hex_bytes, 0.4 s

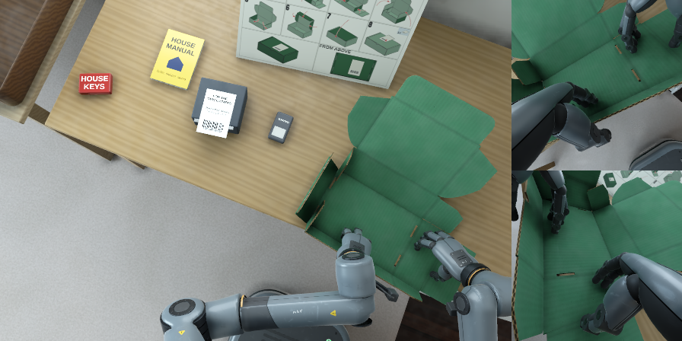R 426 1102 -46, -9 98 -16, -31 12 94, 57, tips 17 11 124, 27 82 125, 6 86 125, -16 83 121. L 231 1085 -52, -8 92 -37, -36 -38 -85, 61, tips 24 -32 124, 29 -106 123, 6 -113 123, -18 -107 121. Base. Camera 1888, 0 99 16, 100 0 0

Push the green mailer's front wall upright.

8008008008008008006A08008008008008008008007DD7FD8008008008307CD7F87EF8187955FF800800800800800800800800800800800800800800800
